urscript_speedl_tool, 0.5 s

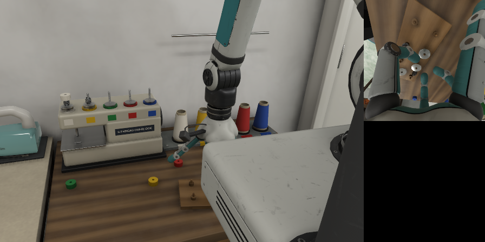R 98 450 654, 1 100 0, 39 0 92, 40, tips 0 -28 132, 112 -36 130, 17 23 133, -16 22 133, -113 -37 129. Base. Camera 524, 1 44 90, 100 -2 0

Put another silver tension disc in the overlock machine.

speedl(in_tool([0.002, 0.001, 0.103, 0.00, 0.00, 0.00]), a=5)
rq_move(198)
set_thumb([0.000, 0.007, 0.000])
set_index([0.000, 0.000, 0.000])
set_middle([-0.004, -0.006, -0.002])
set_ring([0.004, -0.005, 0.000])
set_little([0.000, 0.000, 0.000])
set_base([0.000, 0.000, 0.000])
